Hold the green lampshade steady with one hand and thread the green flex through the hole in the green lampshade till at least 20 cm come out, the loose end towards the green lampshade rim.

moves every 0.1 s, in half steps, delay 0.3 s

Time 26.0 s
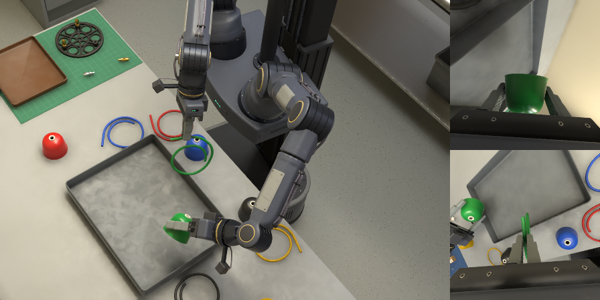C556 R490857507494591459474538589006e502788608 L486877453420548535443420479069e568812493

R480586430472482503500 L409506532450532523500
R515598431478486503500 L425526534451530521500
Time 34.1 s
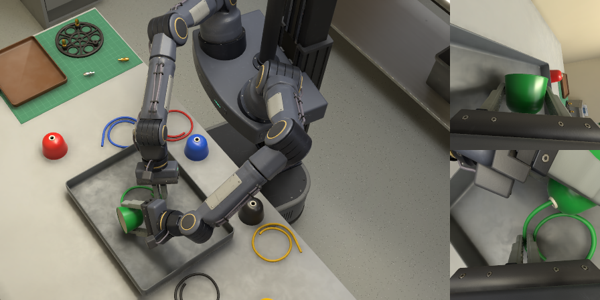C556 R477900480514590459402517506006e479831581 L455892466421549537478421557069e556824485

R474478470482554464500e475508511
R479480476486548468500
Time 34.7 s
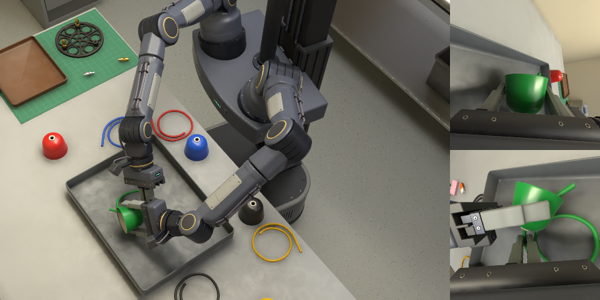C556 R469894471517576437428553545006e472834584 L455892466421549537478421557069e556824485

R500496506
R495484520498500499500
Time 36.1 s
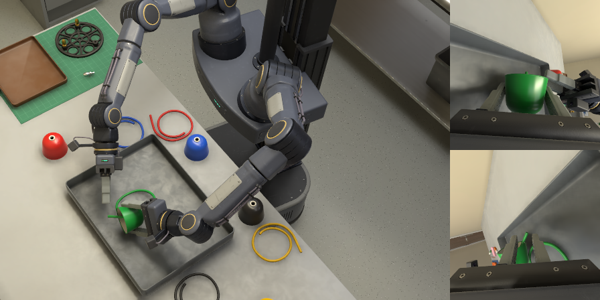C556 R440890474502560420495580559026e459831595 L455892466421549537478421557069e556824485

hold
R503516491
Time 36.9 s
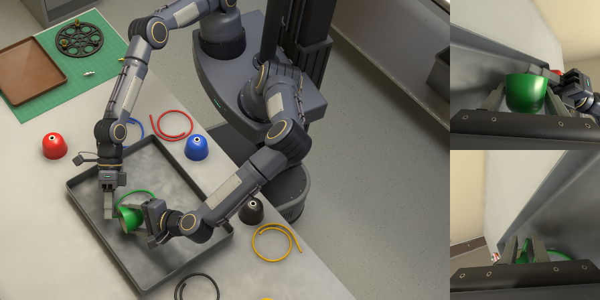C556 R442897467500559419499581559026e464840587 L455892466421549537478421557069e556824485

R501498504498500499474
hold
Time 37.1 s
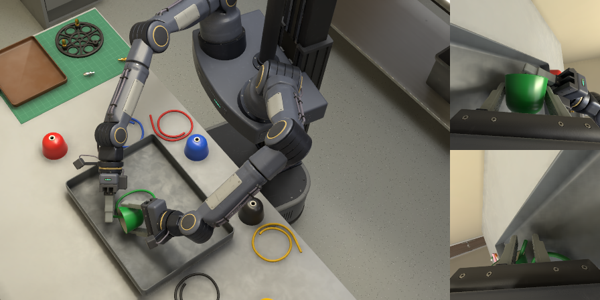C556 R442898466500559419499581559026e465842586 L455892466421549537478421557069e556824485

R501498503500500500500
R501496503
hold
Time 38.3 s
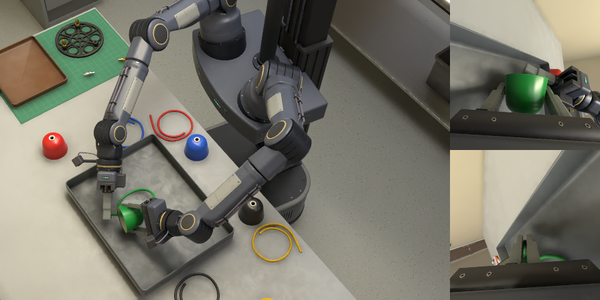C556 R440897468498560420503580560006e465840587 L455892467421549538478421557069e556824485

R453466602523540489500
R454470605523540489500
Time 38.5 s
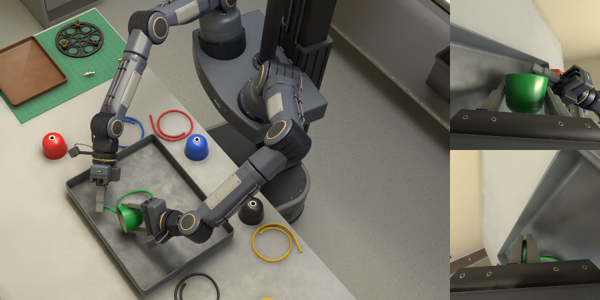C556 R434896474492565424512576564006e465833589 L455892467421549538478421557069e556824485

R458476604525540489500
R464482606523542489500
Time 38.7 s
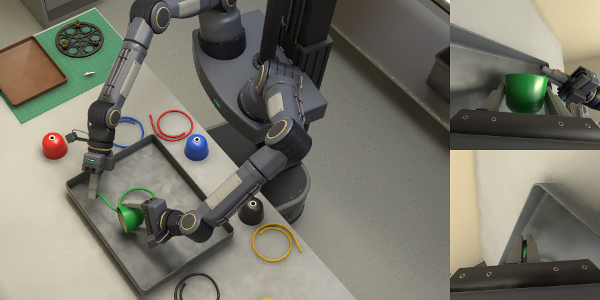C556 R429893483485571431523570567006e467824592 L455892466421549537478421558069e556824485

R492486603520544484500
R527492594513542479500
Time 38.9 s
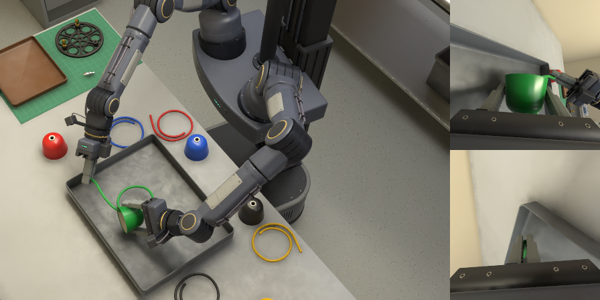C556 R424890494479577439536564568006e470816595 L455892466421549537478421558069e556824485

R564494572508536477500
R588498553501532477500e547454522
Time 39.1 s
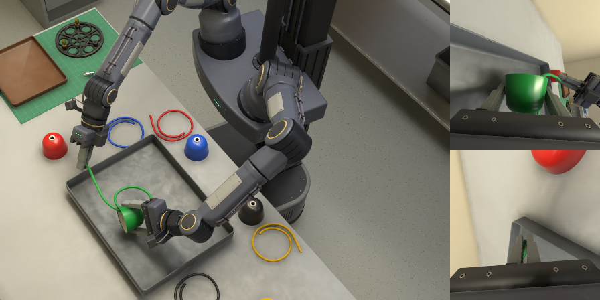C556 R420888505473582449548557567006e473810597 L455892466421549537478421558069e556824485

R604502535500528477500
R608504524498526476500
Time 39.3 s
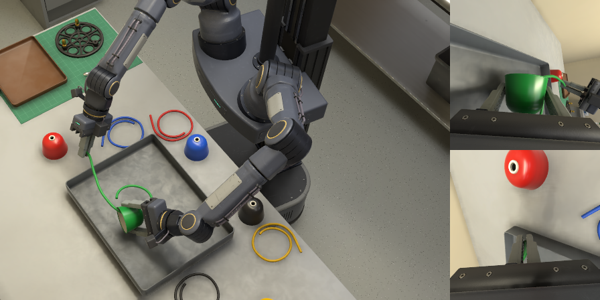C556 R422887514472586458562550561006e478804599 L455892466421549537478421558069e556824485

R611506510500524477500
R605512502501522479500
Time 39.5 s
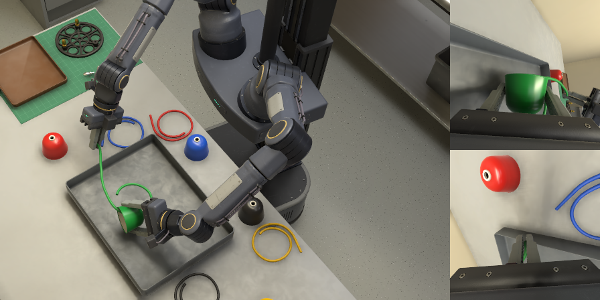C556 R430887520475589462573544553006e483799601 L455892466421549537478421558069e556824485

R589534501499516483500
R563556502499510489500
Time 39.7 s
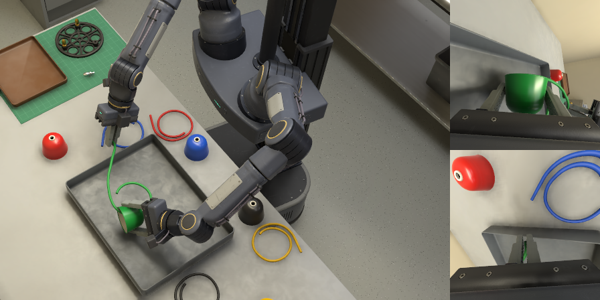C556 R442888522479590463581538545006e489796603 L455892466421549537478421558069e556824485

R537562504
R518552504
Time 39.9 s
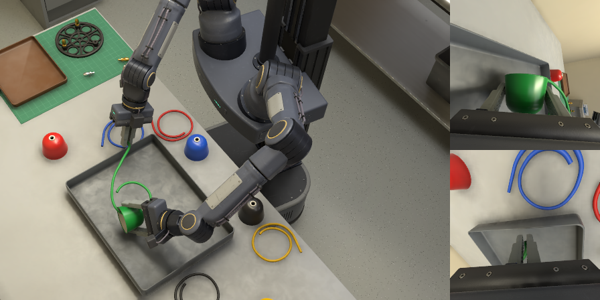C556 R453889522482592465587531538006e494794602 L455892466421549537478421558069e556824485

R504530506500498500500
hold
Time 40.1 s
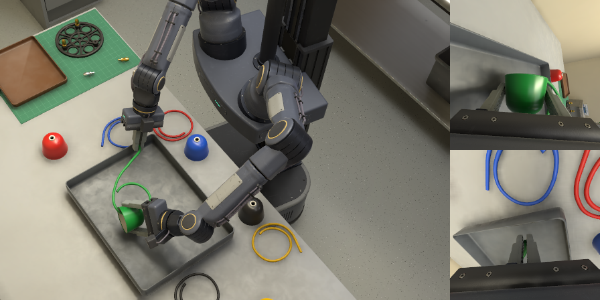C556 R459894522485593465590527534006e497795600 L455892466421549537478421558069e556824485

R501500503500498500500
R501498503
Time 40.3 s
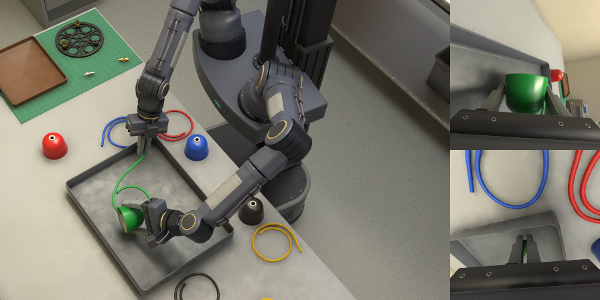C556 R461900522485593465590527534006e497797598 L455892466421549537478421558069e556824485

L499498502498498499500
L500502500485498495500
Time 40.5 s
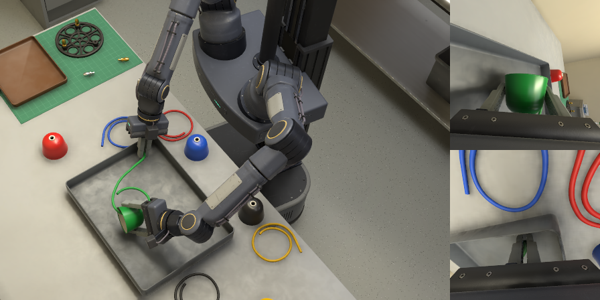C556 R461902523485593465590527534006e497797598 L455892466421549537478421558069e556824485

L502506501470496490500
L502510501455494483500
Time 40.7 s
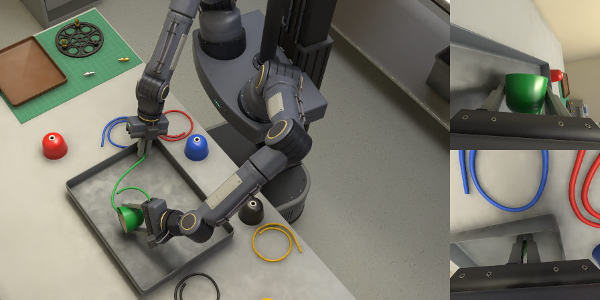C556 R461902523486593465590527534006e496797598 L455892466421549537478421558069e556824485

L503514499450492479500
L503514499448492480500
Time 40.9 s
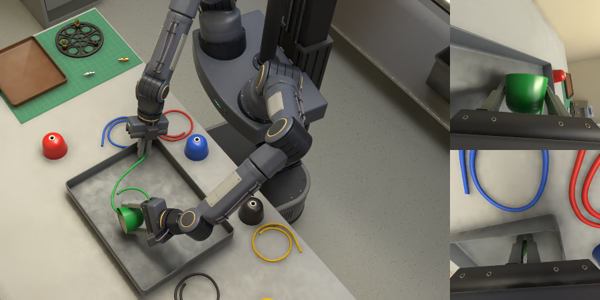C556 R461902522486593465590527534006e496797598 L455892466422553533476426563069e556823486

L503514499451494481500
L503512499459494484500
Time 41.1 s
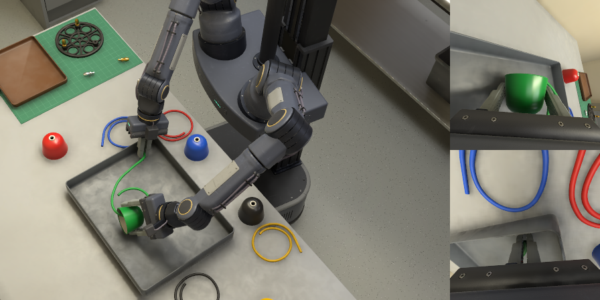C556 R461902523486593466590527534006e496797598 L455894466425562522470439573069e555817489

R501498503500500500516 L503512499468496487500
L504510499477496492500
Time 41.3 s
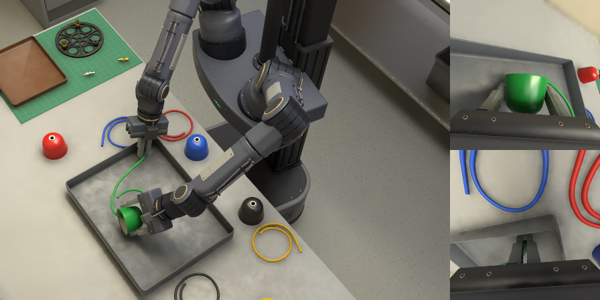C556 R461902523486593466590527534006e496797598 L455896466429570508465455582069e553811493

L503506499483498494500
L501502503
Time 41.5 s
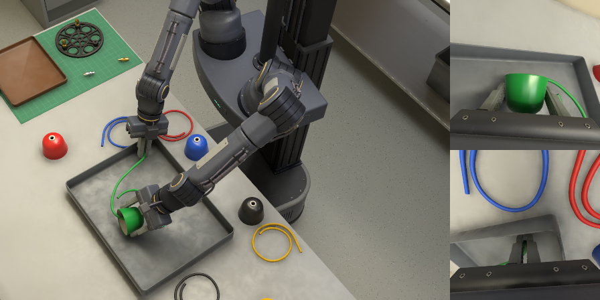C556 R461902523486593466590527534006e496797598 L455897465433574496461469587069e550807496

hold
hold
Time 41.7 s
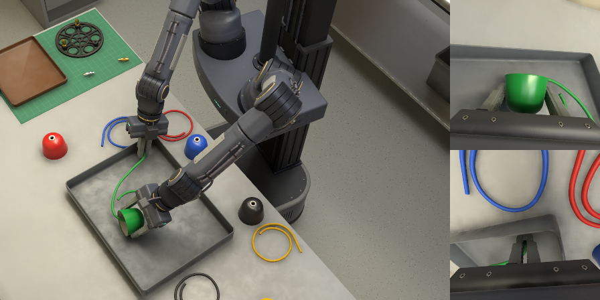C556 R461902523486593466590527534011e497798597 L455898465435575490459476588069e548805498

R501498503
hold
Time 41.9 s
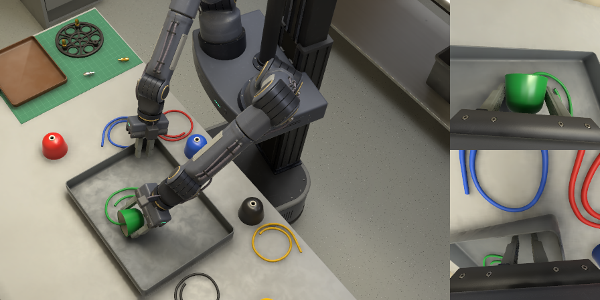C556 R461902523486593466590527534022e497797597 L455899465436576488459479589069e547804499

hold
L501498503500500500516
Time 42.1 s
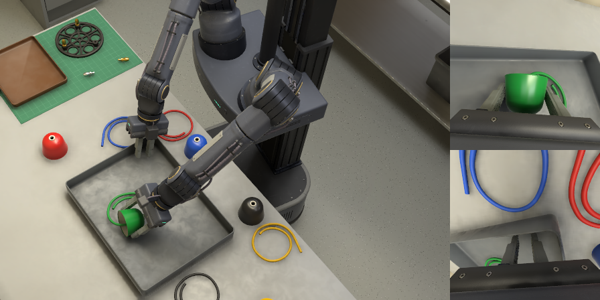C556 R461902523486593466590527534022e496797598 L455899465436576489459479589069e547804499

hold
hold
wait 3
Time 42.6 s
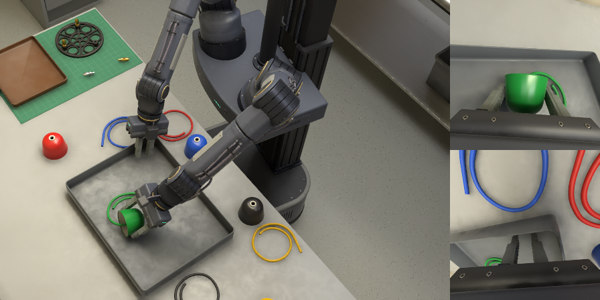C556 R461902523486593466590527534022e496797598 L455899465436576489459479589071e547804499

R501486503 L504484501
R501464503 L509462503
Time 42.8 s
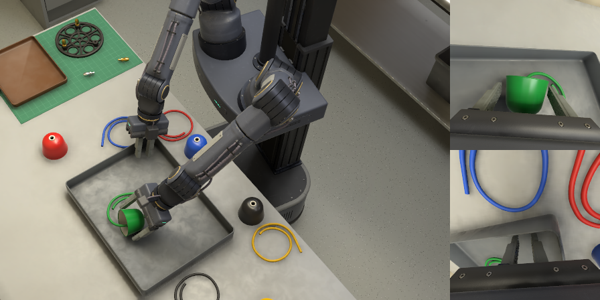C556 R461902523486593466590527534022e496797598 L455899465436576489459479589085e547804499

R501440504 L520436505
R501424511 L532414505
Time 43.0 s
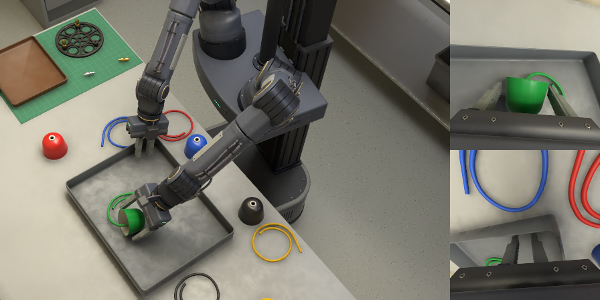C556 R461902523486593466590527534022e496797598 L455899465436576489459479589085e547804499

R499420523 L547410497
R495420539 L566416485
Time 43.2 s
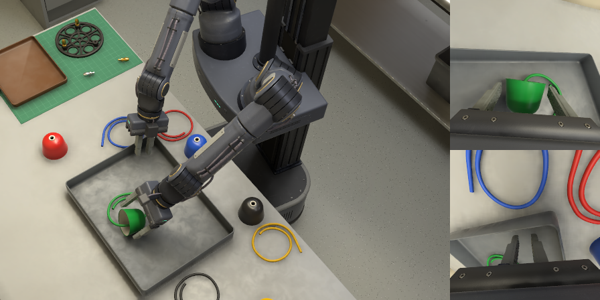C556 R461897523486593466590527534022e497796599 L457894465436576489459479589085e548802501

R493430551 L582430475
R495440553 L593440470
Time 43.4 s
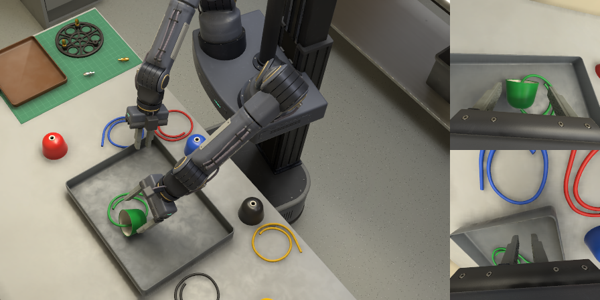C556 R461890524486593466590527534022e498793602 L460885465436576488459479589085e551797505

R495454547 L588450471
R495462540 L581454473
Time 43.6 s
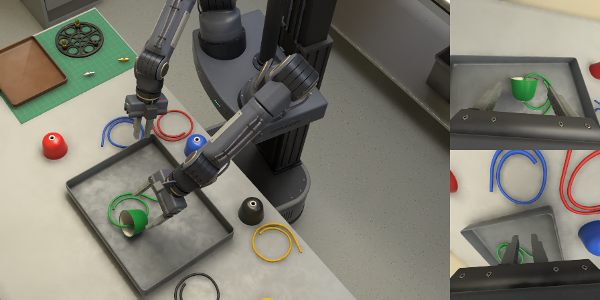C556 R461882528486593465590527534022e499789608 L468877463436576488459479589085e557793510

R497474528 L557466481
L525484494
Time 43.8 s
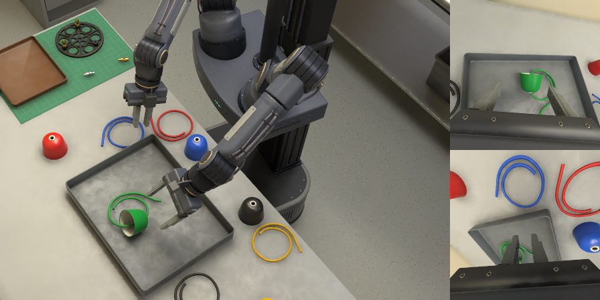C556 R460876533486593465590527534022e500785614 L477871460436576489459479589085e563790514

R501498504 L506496500
hold
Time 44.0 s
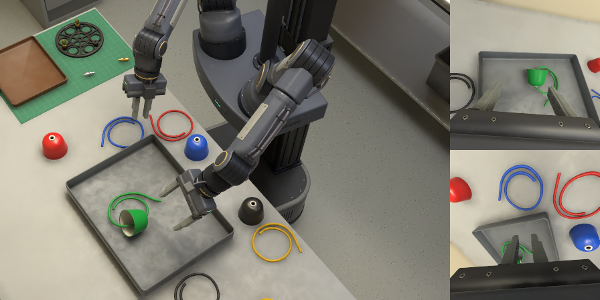C556 R459873537486593465590527534022e500783619 L485867457436576488459479589085e567788517

hold
hold
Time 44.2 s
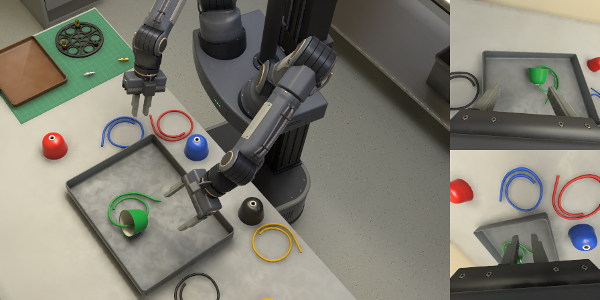C556 R459872537486593465590527534022e501782620 L487866456436576489459479589085e568787519

hold
hold
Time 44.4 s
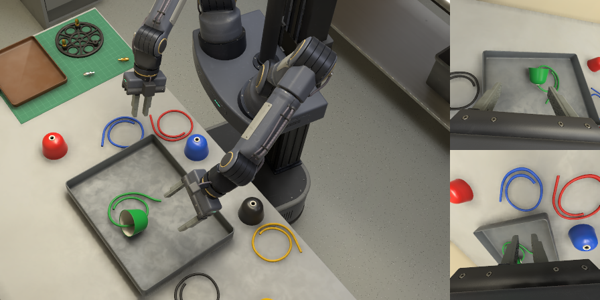C556 R459872537486593466590527534022e501782620 L487866456436576489459479589085e568787519

hold
hold
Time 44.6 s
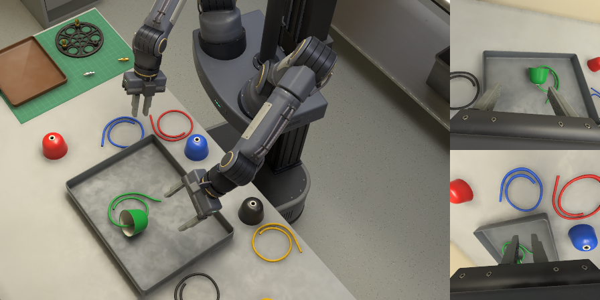C556 R459872537486593466590527534022e501782620 L487866456436576489459479589085e568787519

hold
hold
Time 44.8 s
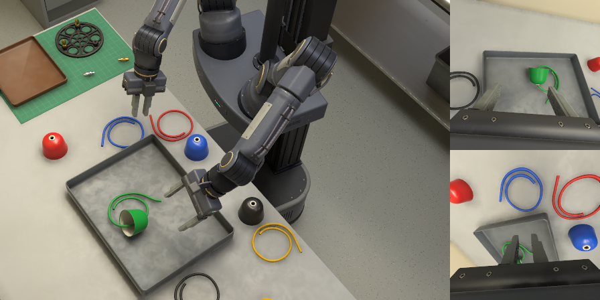C556 R459872537486593466590527534022e501782620 L487866456436576489459479589085e568787519

hold
hold
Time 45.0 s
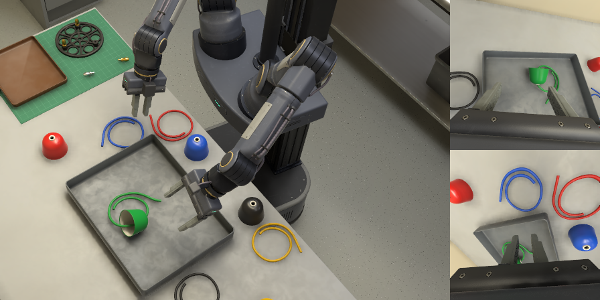C556 R459872537486593466590527534022e501782620 L487866456436576489459479589085e568787519

done
